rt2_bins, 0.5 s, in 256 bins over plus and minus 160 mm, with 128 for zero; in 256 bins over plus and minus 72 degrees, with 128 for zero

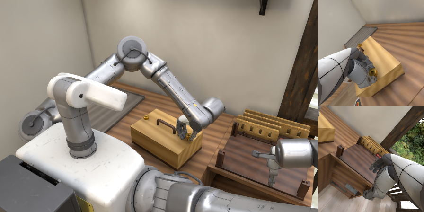R 446 -442 176, 0 0 -100, 100 9 0, 70, tips 12 8 134, 25 94 136, 6 94 135, -11 94 131. L 527 -95 136, 0 0 -100, -28 -96 0, 17, tips 16 -32 133, 24 -68 135, 7 -63 135, -11 -61 131. Base. Camera -244 -403 866, 71 42 -57, 50 -87 -2

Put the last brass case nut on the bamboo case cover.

0 128 128 128 128 128 128 83 128 128 128 128 128 128 128 128 128 128 128 128 128 128 123 128 128 128 249 128 128 128 128 128 128 128 128 128 128 128 128 128 128 128
